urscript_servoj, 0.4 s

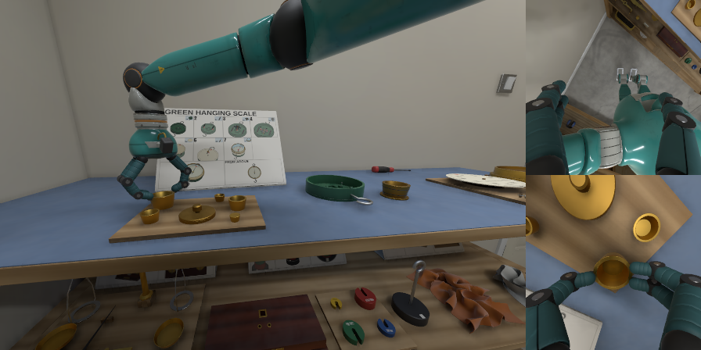R joints 114 45 -93 69 -77 78 127, 611 -127 38, 0 0 -100, -17 99 0, 42, tips 0 -31 130, 12 28 131, -12 28 130. L joints 154 84 -74 112 -40 114 -16, 302 217 398, 0 0 -100, 0 -100 0, 126, tips 0 75 145, 12 -74 147, -12 -74 147. Torso joints 412. Base. Head -40 13. Camera 172 -60 174, 75 -63 -22, -64 -77 0
servoj([1.9857, 0.7820, -1.6162, 1.1967, -1.3423, 1.3537, 2.2079]) # right
rq_move(170) # right
set_thumb([0.000, -0.031, 0.130]) # right
set_index([0.012, 0.028, 0.131]) # right
set_middle([-0.012, 0.028, 0.130]) # right
servoj([2.6803, 1.4725, -1.2917, 1.9609, -0.6945, 1.9954, -0.2783]) # left
rq_move(0) # left
set_thumb([0.000, 0.075, 0.145]) # left
set_index([0.012, -0.074, 0.147]) # left
set_middle([-0.012, -0.074, 0.147]) # left
set_torso([0.412])
set_base([0.000, 0.000, 0.0000])
set_head([-0.6974, 0.2267])

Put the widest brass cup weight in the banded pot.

servoj([2.0143, 0.7931, -1.6033, 1.1981, -1.3274, 1.3864, 2.2048]) # right
rq_move(199) # right
set_thumb([0.000, -0.022, 0.127]) # right
set_index([0.012, 0.021, 0.129]) # right
set_middle([-0.012, 0.021, 0.128]) # right
set_base([0.000, 0.000, -0.0001])
set_head([-0.6953, 0.2260])
